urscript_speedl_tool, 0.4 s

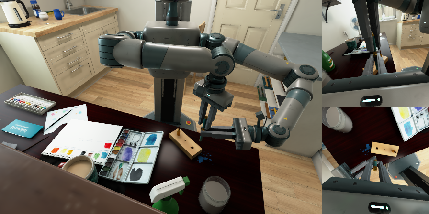R 177 463 450, 0 100 0, -61 0 79, 24. L 180 508 448, -96 17 21, 21 0 98, 13. Base. Camera 610, 1 64 76, 100 -1 0

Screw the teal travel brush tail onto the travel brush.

speedl(in_tool([0.000, 0.001, -0.001, 0.01, 0.01, -2.13]), a=5) # right
rq_move(208) # right
speedl(in_tool([0.000, 0.000, 0.000, 0.00, 0.00, 0.00]), a=5) # left
rq_move(255) # left
set_base([0.000, 0.000, 0.000])
